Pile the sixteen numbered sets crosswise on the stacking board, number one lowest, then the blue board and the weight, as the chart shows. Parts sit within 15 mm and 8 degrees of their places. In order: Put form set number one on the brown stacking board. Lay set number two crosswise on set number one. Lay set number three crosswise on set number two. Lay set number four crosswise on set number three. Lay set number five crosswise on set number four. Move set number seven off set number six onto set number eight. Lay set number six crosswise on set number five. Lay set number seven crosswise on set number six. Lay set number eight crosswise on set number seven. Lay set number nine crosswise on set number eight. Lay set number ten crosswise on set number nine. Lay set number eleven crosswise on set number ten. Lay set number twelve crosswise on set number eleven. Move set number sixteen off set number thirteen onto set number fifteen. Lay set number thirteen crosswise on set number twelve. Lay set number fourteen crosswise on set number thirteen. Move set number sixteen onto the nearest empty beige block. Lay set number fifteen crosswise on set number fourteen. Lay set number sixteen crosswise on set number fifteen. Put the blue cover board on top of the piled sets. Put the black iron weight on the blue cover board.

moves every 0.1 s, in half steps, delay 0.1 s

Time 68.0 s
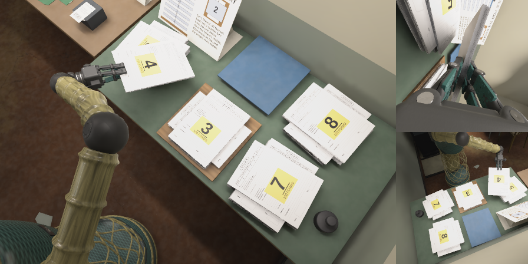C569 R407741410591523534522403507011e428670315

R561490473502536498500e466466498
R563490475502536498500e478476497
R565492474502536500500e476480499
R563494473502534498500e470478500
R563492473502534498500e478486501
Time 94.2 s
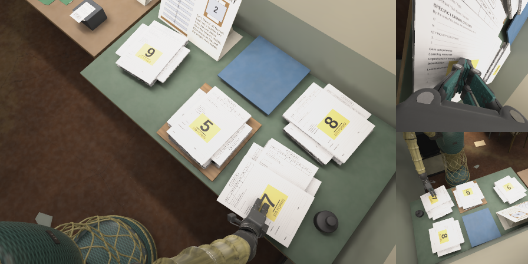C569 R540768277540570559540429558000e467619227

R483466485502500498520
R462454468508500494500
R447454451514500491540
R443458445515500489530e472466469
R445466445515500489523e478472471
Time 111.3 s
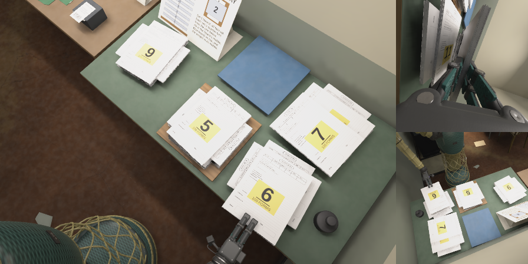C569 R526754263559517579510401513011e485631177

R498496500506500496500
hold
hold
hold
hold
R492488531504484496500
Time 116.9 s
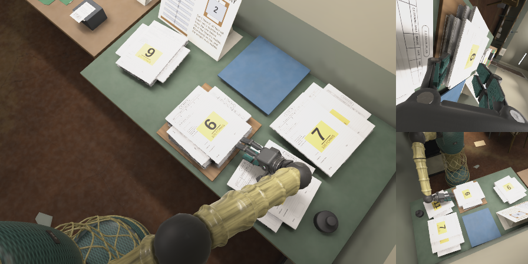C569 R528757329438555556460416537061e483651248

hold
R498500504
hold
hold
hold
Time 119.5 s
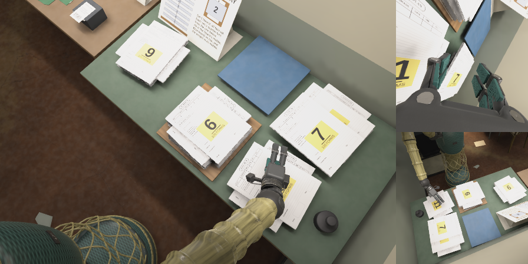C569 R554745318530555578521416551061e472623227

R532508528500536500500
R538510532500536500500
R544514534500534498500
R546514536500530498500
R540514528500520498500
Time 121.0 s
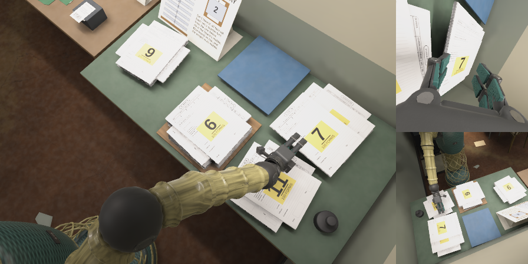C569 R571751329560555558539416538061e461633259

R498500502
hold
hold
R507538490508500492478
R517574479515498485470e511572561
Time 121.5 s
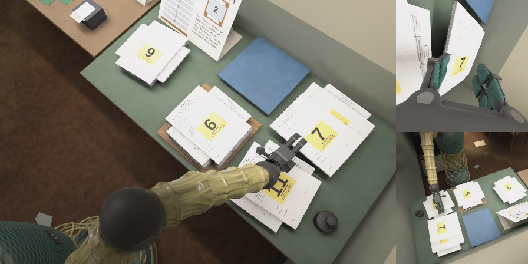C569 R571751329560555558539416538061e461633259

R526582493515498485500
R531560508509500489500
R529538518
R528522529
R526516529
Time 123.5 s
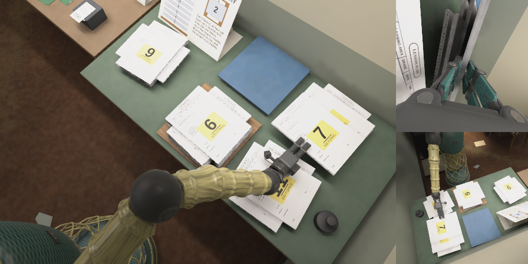C569 R583764333568531566522405522014e466655273

R494460492513500487500
R494454494511500489500
R494468496
R496484500
hold
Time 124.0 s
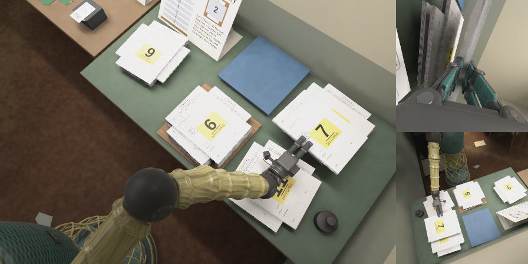C569 R581753331571516569511401511011e464652272

R500498500504500496500
hold
R498496500504500496500
hold
R498496500
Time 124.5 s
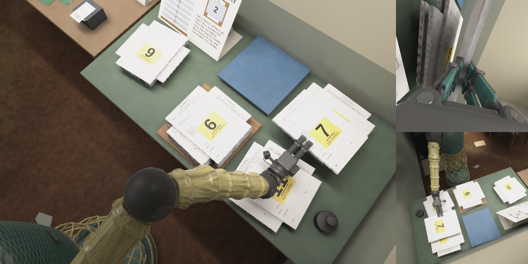C569 R581753331571515569511401510011e464652273

hold
hold
R496494500
R496494500
hold
hold
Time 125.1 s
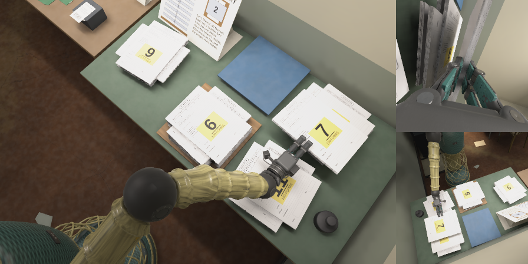C569 R581753331571515569511401510011e464652273

R474478503498486500500
R450462505492474504500e490446468
R442454503490470507500e490442462
R444464507492468504500e494454464
R449476511492466504500e498464468
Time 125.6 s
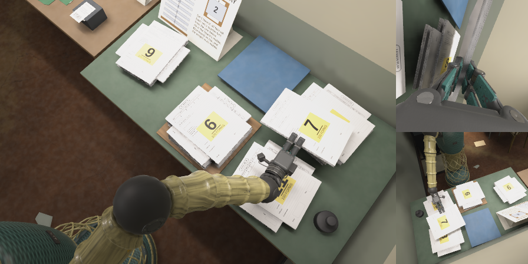C569 R571746332555524580513403519011e463643267

R451484511492468502500
R450484507492468500500
R448486509492466500500
R450490509494466500500
R453494511496466500500
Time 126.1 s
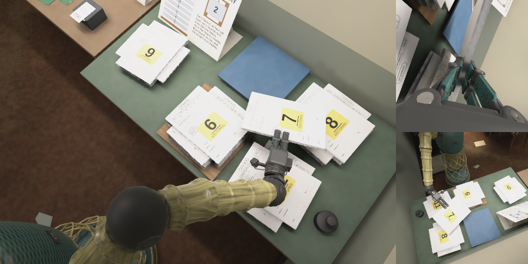C569 R557743335525535590509406533011e463636260

R451496511498464498500
R451498511500464498500
R451500511502466498500
R451500511504466500500
R451502511508464500500
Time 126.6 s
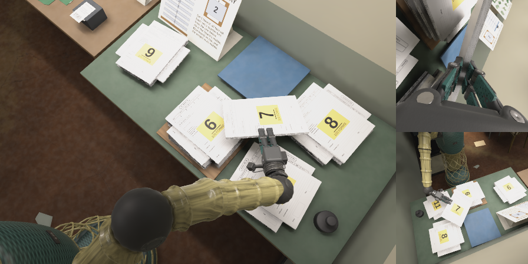C569 R544743338493538592496408538011e465637259

R452504509508464500500
R453506511510466501500
R451508511512466503500
R448510509514466505500
R451510511514468505500
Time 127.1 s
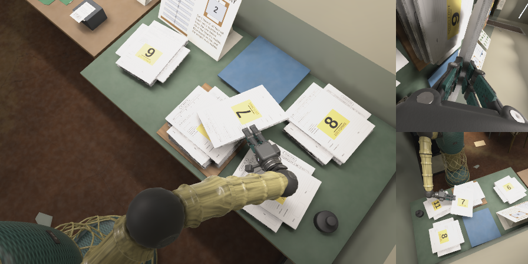C569 R532745341464533587487406530011e470644260

R450514509514468507500
R446516509515466509500
R445520511515468509500
R445524511513470509500
R447526511511478509500
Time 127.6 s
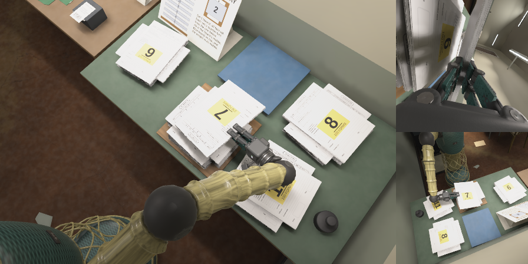C569 R518750343436521574485402515011e475655263

R456526508508486508500
R472528504
R490528501
R500526500
R500522498498500504512
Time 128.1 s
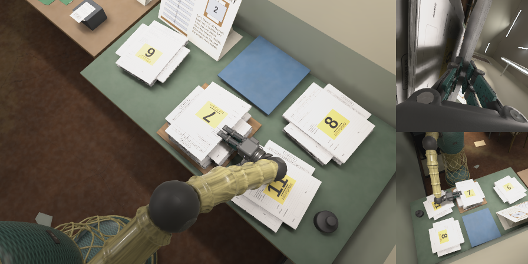C569 R509758345427515566488401509011e476663267

R498510500494500498500
R498500500491500490500
R496496500489500485500
R496496502487500485519
R496498502487500485500
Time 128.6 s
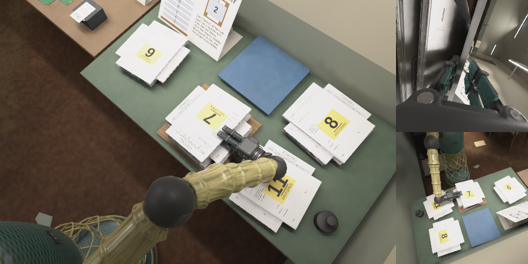C569 R509761345428524565483403516023e473663270

R498500502487500485500
R496498502487500485500
R496498502485500483508
R494500504483498479500
R494500504481500477500
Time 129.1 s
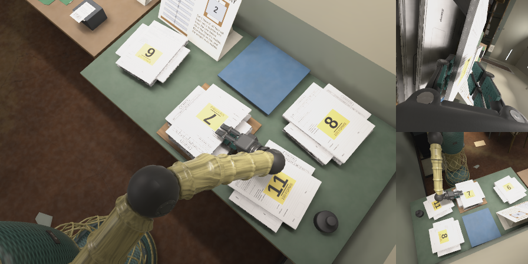C569 R509761346433544560467410530039e465657275

R502500498487500485500
R511498489
R517500483
R521498481
R527492477e521500481
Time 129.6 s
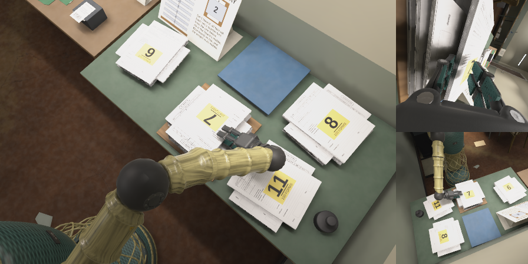C569 R511761344437554556460416536039e459654278

R534486468500500500521
R536470464
R532456470
R517464485
R504486496
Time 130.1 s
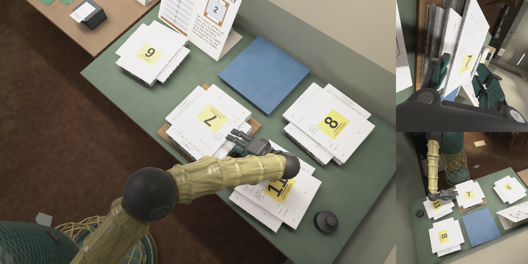C569 R520755336437554556460416536060e464652273

hold
R500502500
R500500498
hold
R498500502
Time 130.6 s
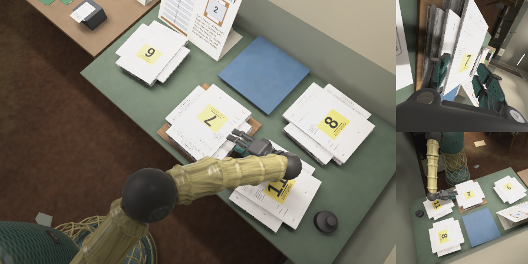C569 R520753335437554556460416536060e464651272

hold
hold
hold
R498498500
R498500500
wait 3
R528492502500516500500
R554486505500530500500
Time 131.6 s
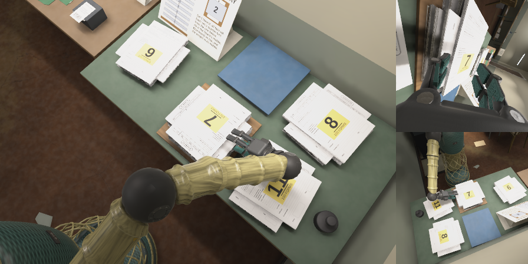C569 R520754336437554556460416536060e464651272

R562484505500536498500
R558488505500538498493
R552490507500538500500
R549490509500538500487
R549494509500538498500
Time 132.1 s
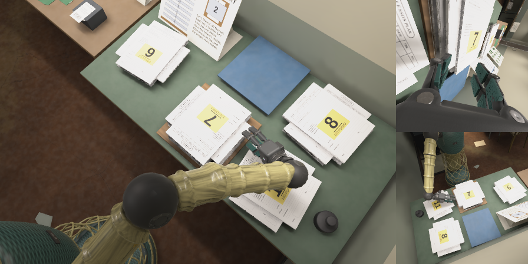C569 R534751337455555571471416547055e465649269

R546496507500538498494
R544496508500538500500e494482492
R543496510502538500494
R543496512502538498500
R543498512500538498494
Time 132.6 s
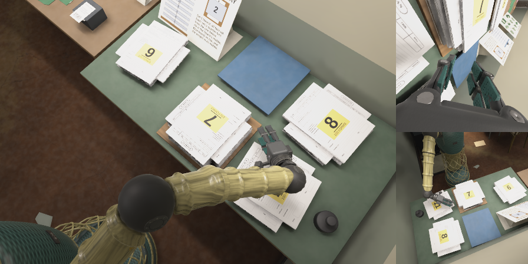C569 R547750339482555582489416553037e464645267

R541500510498538498500
R543500510498538500494
R543500510498538500500
R543502510498538500493
R543504510496538500500
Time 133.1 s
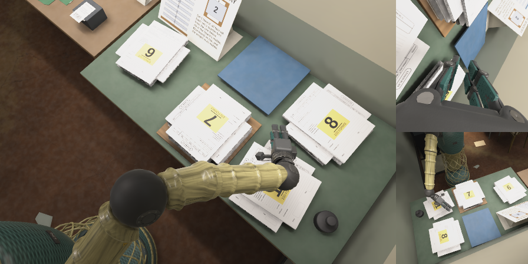C569 R560750342513555582510417554022e460644270

R545504510494540500494
R547504513494538500500
R543506514496536500500
R526504507498524500500e504502498
R508500502e524484467
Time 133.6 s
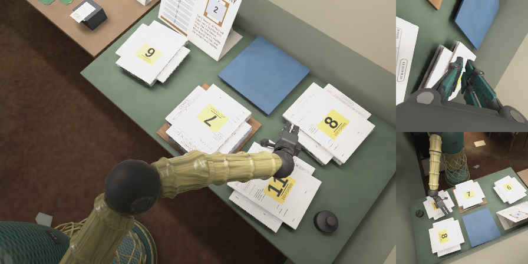C569 R572752345539559571529419551008e456647276

Re535478450
Re537480448
R500500502e539484446
Re541486444
R500498498e541490442
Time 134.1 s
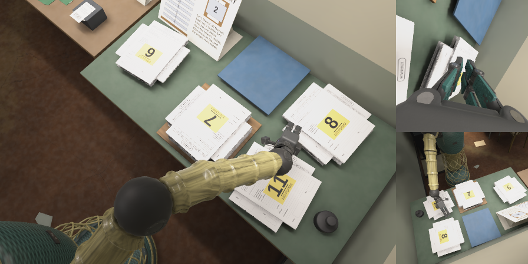C569 R573752346542559569531419550008e465642264

Re541494442
R500500498e541498442
Re541502440
R498498500e541506442
R498498500e539508444
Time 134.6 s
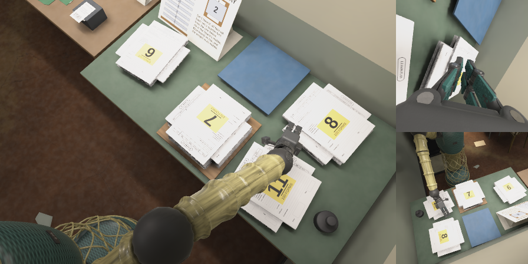C569 R573752346542559569531419550008e475641249

Re539512446
Re537514448
Re533516450
R504500500498504500492
R524504507496516502500
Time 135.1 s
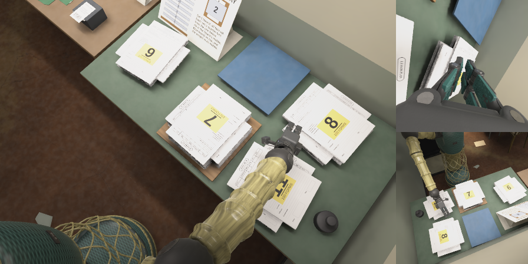C569 R573752346542559569531419550008e485644235

R543508518494528504500
R561516521492530506500
R573522522492526506500e540576506
R583528521492516506500e552602499
R578530532492506506500e554620499
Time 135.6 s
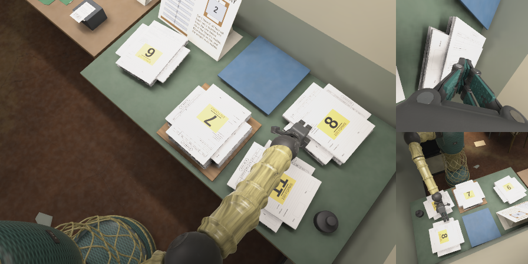C569 R586755349553565555545424547000e489655239

R574532530494502506500e543624510
R570532526496500504500
R561530519498500502500
R547528515
R525528511
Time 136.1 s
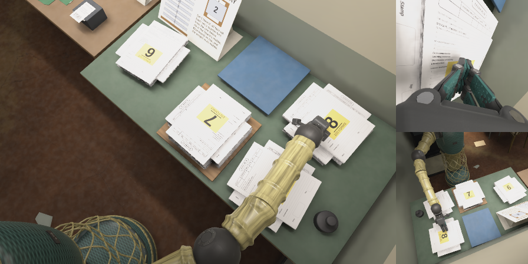C569 R606764356550571550551430550000e499687243

R506530506500500498500
R494522500
R488510493
R473510475
R456510456
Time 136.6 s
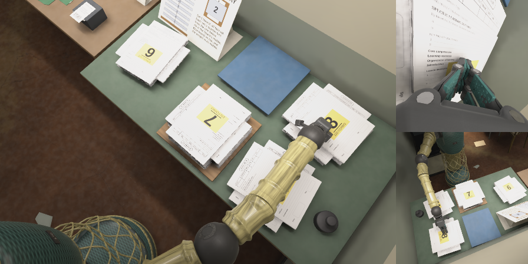C569 R608768357550571550550429550000e499693245

R445510445
R443510443e492414460
R458512456e492442472
R477510473e495470486
R489498485e497480490
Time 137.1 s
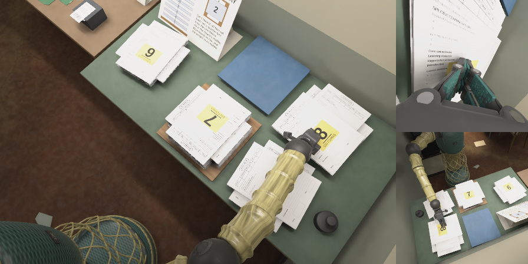C569 R597768346551570551549428549000e498671235

R489482489498500502520e495474488
R467462486502500498500
R437452483504500496540
R419454480506500494500
R421462478506500492525
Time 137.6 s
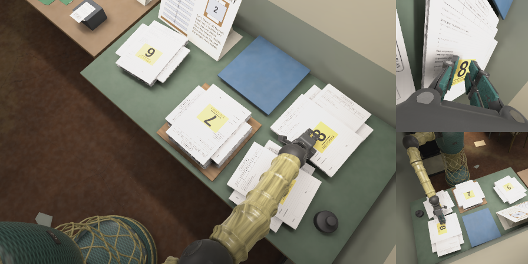C569 R588762341551569552549427548035e491656237

R430468472506500492500e392416580
R434472472506500494500e405436563
R455480476504502496500e430460546
R477490491e467484522
R492502502e492498506
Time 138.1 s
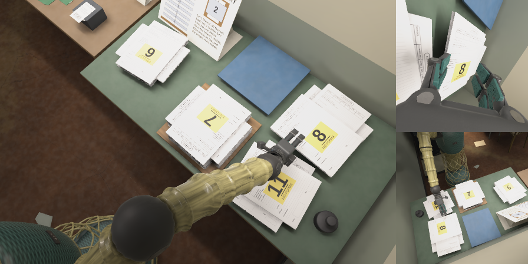C569 R570754334556562556544421544060e465634256

Re500500502
hold
R498498500500500500480
R494522502506498496500e492518529
R488558501513498487477e476546571
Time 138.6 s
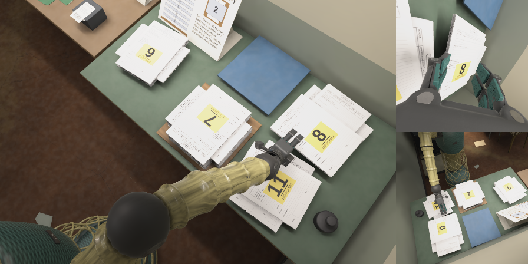C569 R570754334556562555544421544060e464634257

R494572506515500483500
R509560514511500487500
R519542521506500494500
R525532527
R526524529
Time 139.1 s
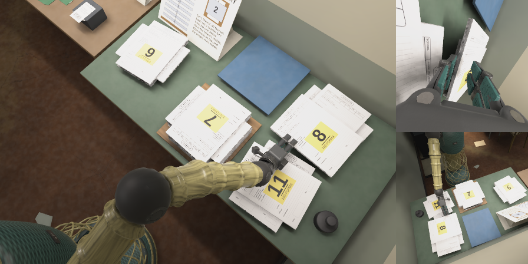C569 R571769337560551561536414536035e462648271

R519516525e513530509
R511508513e506520508
R504502506e502508504
Re500502502
R498500500500500500465
